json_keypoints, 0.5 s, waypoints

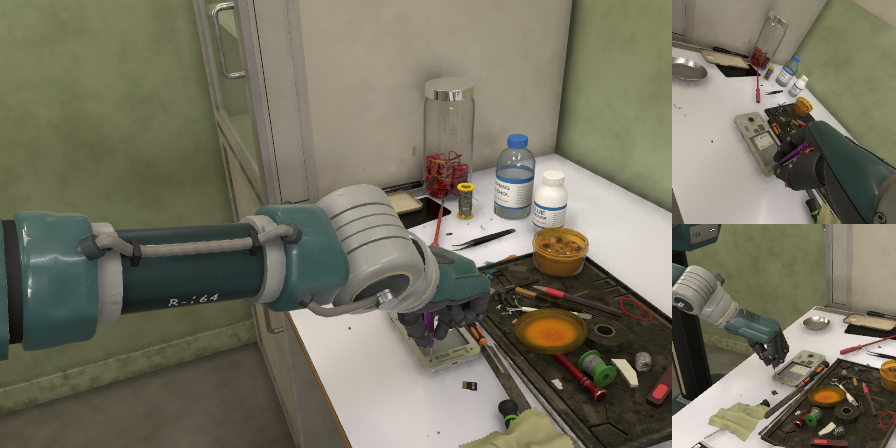R 613 -345 55, 8 13 -99, 86 49 13, 1, tips 15 40 125, 24 56 126, 6 57 125, -10 40 65, -21 39 58. Camera 398 -757 447, 26 83 -49, 94 -33 -8
{"arm": {"points": [602.9, -360.2, 173.2, 603.4, -350.3, 53.1, 621.8, -339.9, 55.9], "thumb": [15.3, 40.2, 124.6], "index": [24.1, 56.1, 125.7], "middle": [6.2, 57.0, 125.3], "ring": [-9.7, 40.1, 64.9], "little": [-21.1, 39.4, 58.4]}}

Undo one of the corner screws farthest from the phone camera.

{"arm": {"points": [604.5, -361.0, 179.0, 604.2, -351.2, 59.0, 621.5, -341.5, 61.4], "thumb": [15.3, 44.6, 122.9], "index": [23.1, 52.4, 124.8], "middle": [6.2, 53.6, 124.5], "ring": [-9.6, 41.0, 60.3], "little": [-21.2, 40.5, 55.4]}}
